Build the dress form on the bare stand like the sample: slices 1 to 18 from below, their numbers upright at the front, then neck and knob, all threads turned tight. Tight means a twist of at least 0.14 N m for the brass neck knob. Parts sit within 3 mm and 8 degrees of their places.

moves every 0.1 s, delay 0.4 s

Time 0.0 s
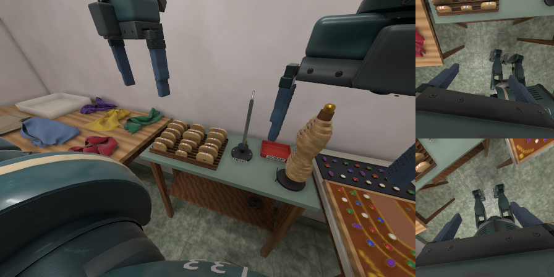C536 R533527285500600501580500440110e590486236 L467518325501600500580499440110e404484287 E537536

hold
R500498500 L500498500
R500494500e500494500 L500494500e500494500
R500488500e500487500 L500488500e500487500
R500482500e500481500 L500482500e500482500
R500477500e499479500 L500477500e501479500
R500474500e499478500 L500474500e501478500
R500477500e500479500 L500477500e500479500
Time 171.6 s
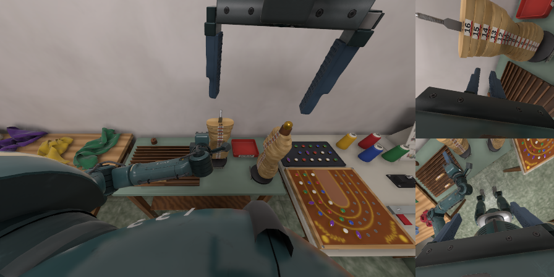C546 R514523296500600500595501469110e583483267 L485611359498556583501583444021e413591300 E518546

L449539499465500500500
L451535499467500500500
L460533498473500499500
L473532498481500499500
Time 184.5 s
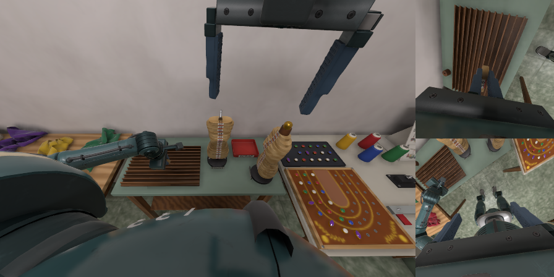C546 R514524296500600500595500469110e583483267 L453626345499591540501540409013e385570290 E518546

L536443524529500500500
L536444522528499501500
L536447521527499501500e538505525
L539457517524500500500
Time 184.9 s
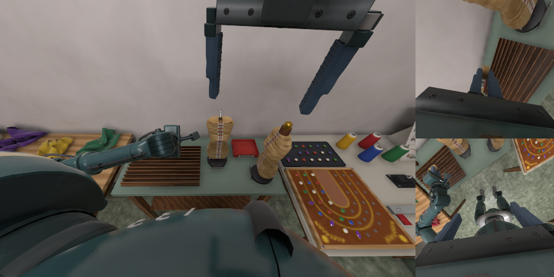C546 R514524296500600500595500469110e583483267 L468602357499564577501577436013e395579297 E518546

L545472513519501500500
L549486508515500500500
L548496505512500500500
L543501503509501500500
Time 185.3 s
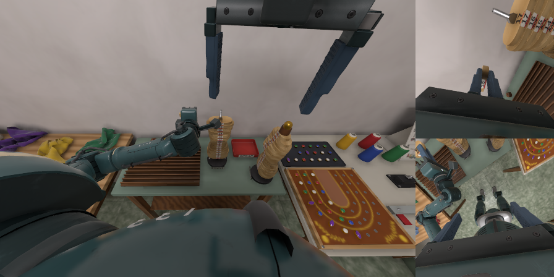C546 R514524296500600500595500469110e583483267 L484578366497527596501596473013e412584307 E518546

L537502503507501500500
L528502502505500500500
L516504501503500500500e514499502
L507505500
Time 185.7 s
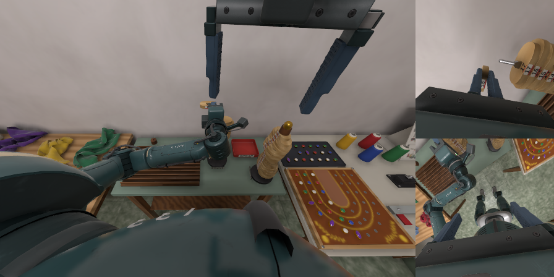C546 R514523296500600500595500469110e583483267 L507573370497505600500600495013e436588312 E518546

hold
hold
hold
hold
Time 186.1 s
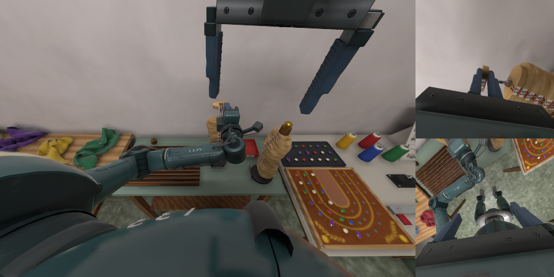C546 R514523296500600500595500469110e583483267 L515574371497500600500600500013e443588313 E518546

hold
L500502500
L500505500
L500508500
L500511500
L500515500
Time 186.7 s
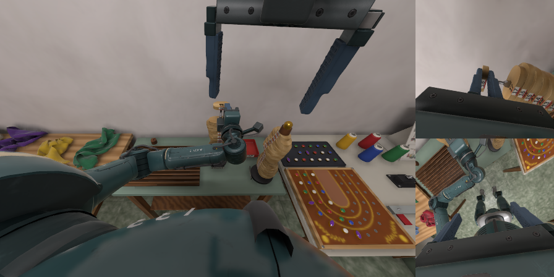C546 R514523296500600500595500469110e583483267 L516575371497500600500600500013e444588313 E518546

L500519500
L500518500
L500515500
L500509499
